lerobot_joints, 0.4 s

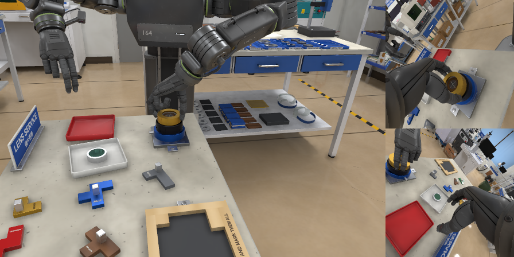R joints 114 54 -115 107 -95 46 -153, 552 -181 147, 0 0 -100, 87 50 0, 58, tips 13 4 105, 20 74 106, 5 75 105, -8 34 55, -18 33 50. L joints 94 27 -105 75 132 -63 -73, 533 49 67, 0 1 -100, 30 95 1, 52, tips 12 -7 105, 20 -71 105, 5 -72 105, -9 -34 53, -18 -33 48. Torso joints 655. Base. Camera 1191 106 381, -88 0 -47, -1 100 3
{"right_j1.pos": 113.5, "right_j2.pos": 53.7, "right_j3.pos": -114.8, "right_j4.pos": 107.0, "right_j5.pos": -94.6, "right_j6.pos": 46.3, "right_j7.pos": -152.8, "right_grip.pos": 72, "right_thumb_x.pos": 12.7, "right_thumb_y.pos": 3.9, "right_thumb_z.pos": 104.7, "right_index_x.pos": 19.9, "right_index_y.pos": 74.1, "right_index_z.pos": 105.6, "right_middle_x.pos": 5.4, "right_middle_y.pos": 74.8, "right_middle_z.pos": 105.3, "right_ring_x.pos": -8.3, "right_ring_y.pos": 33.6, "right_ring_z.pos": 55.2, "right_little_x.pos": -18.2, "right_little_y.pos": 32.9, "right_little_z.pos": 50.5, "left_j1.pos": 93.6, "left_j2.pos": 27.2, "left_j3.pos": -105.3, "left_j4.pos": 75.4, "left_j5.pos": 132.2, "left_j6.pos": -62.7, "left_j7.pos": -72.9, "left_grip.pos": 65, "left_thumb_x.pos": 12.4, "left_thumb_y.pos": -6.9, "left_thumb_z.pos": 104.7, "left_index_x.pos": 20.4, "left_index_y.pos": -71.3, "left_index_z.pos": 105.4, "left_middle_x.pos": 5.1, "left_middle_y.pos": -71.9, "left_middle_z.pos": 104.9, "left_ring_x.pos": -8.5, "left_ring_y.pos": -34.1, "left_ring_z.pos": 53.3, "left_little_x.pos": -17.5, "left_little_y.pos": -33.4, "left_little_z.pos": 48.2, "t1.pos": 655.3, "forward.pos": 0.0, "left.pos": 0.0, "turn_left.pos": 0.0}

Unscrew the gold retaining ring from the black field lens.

{"right_j1.pos": 113.4, "right_j2.pos": 53.6, "right_j3.pos": -114.9, "right_j4.pos": 106.8, "right_j5.pos": -94.6, "right_j6.pos": 46.2, "right_j7.pos": -152.9, "right_grip.pos": 72, "right_thumb_x.pos": 12.9, "right_thumb_y.pos": 3.6, "right_thumb_z.pos": 104.7, "right_index_x.pos": 19.9, "right_index_y.pos": 74.3, "right_index_z.pos": 105.6, "right_middle_x.pos": 5.4, "right_middle_y.pos": 75.0, "right_middle_z.pos": 105.3, "right_ring_x.pos": -8.3, "right_ring_y.pos": 33.6, "right_ring_z.pos": 55.1, "right_little_x.pos": -18.1, "right_little_y.pos": 32.9, "right_little_z.pos": 50.6, "left_j1.pos": 113.2, "left_j2.pos": 28.8, "left_j3.pos": -131.3, "left_j4.pos": 99.2, "left_j5.pos": 110.5, "left_j6.pos": -22.1, "left_j7.pos": -4.3, "left_grip.pos": 46, "left_thumb_x.pos": 14.5, "left_thumb_y.pos": -31.1, "left_thumb_z.pos": 100.8, "left_index_x.pos": 19.2, "left_index_y.pos": -59.2, "left_index_z.pos": 104.6, "left_middle_x.pos": 5.0, "left_middle_y.pos": -58.7, "left_middle_z.pos": 103.2, "left_ring_x.pos": -8.5, "left_ring_y.pos": -34.1, "left_ring_z.pos": 50.6, "left_little_x.pos": -17.9, "left_little_y.pos": -33.3, "left_little_z.pos": 45.0, "t1.pos": 655.3, "forward.pos": 0.0, "left.pos": 0.0, "turn_left.pos": 0.0}
